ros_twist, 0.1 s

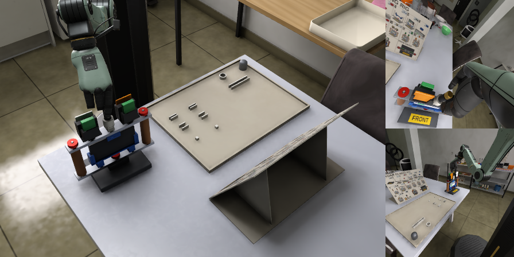R 621 55 1033, -4 -2 -100, 95 30 -5, 25, tips 19 25 149, 20 87 150, 8 52 88, -14 48 79. Base. Camera 1455 265 1778, -70 3 -71, 4 100 1

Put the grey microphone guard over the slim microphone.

twist: {linear: {x: 0.000, y: 0.000, z: 0.018}, angular: {x: 0.00, y: 0.00, z: 0.00}}
gripper: {position: 0.025}
thumb: {thumb_x: 0.000, thumb_y: 0.000, thumb_z: 0.000}
index: {index_x: 0.000, index_y: 0.000, index_z: 0.000}
middle: {middle_x: 0.003, middle_y: 0.005, middle_z: 0.011}
ring: {ring_x: 0.000, ring_y: 0.000, ring_z: 0.000}
cmd_vel: {linear: {x: 0.000, y: 0.000}, angular: {z: 0.00}}
